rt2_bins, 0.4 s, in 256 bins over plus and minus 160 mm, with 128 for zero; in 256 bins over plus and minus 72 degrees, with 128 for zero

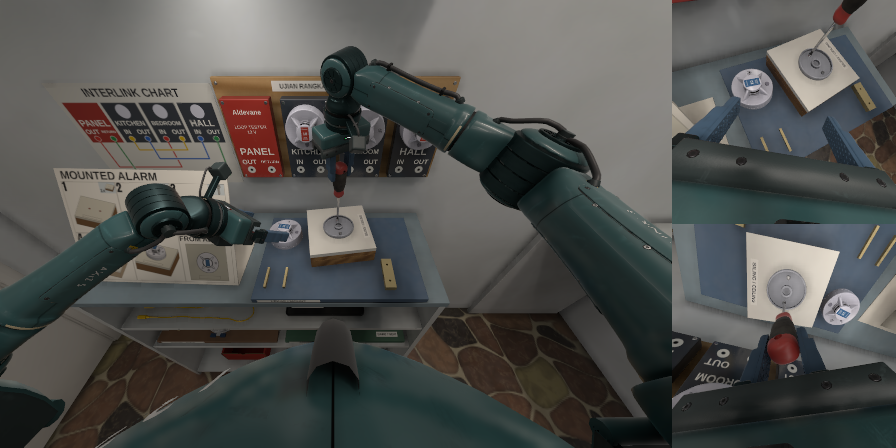R 572 -13 1061, 16 2 -99, -50 87 -6, 32. L 463 155 994, 56 -42 -71, -59 -81 2, 105. Base. Head -1 45. Camera 110 -1 1350, 71 -1 -71, -1 -100 0

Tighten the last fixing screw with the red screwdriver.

0 127 127 128 140 136 39 255 128 128 128 128 128 128 12 128 128 128 128 128
